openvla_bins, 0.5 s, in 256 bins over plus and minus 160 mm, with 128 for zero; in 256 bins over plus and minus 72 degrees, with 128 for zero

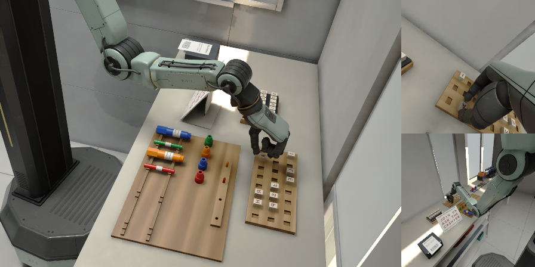R 180 50 1114, -11 74 66, 97 24 -10, 9, tips 20 36 149, 21 76 150, 8 52 90, -13 48 80. Base. Camera 805, 11 -74 -67

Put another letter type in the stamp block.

127 133 132 128 128 128 0 128 130 129 128 127 128 128 128 128 128 128 128 128 128 128
